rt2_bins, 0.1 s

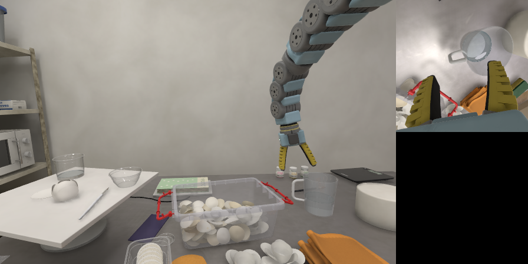R 713 -103 167, -8 -19 -98, -20 -96 20, 81. Base. Camera -15 223 410, 99 5 -14, 4 -100 -4

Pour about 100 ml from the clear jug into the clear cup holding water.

0 129 127 122 126 127 128 32 128 128 128
